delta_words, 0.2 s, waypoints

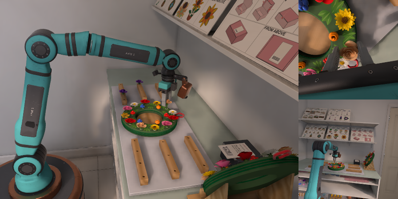R 111 578 1096, 0 100 0, 51 0 86, 41. Base. Camera 1499, 2 46 89, 100 -4 0

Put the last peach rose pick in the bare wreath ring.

R down 6 tipaway 0 close 7 B500500500
